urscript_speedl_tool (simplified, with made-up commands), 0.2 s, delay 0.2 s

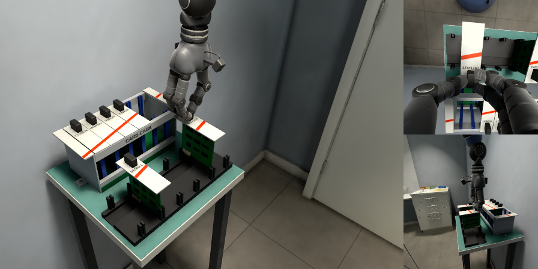R -14 474 706, -6 100 -4, -66 -7 -75, 9, tips 0 -17 176, 15 15 178, -15 15 178. Camera 652, 3 62 79, 100 -4 0

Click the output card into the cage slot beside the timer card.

speedl(in_tool([-0.040, 0.021, -0.216, 0.03, 0.02, 0.00]), a=5)
rq_move(255)
set_thumb([0.000, 0.000, 0.000])
set_index([0.000, 0.000, 0.000])
set_middle([0.000, 0.000, 0.000])
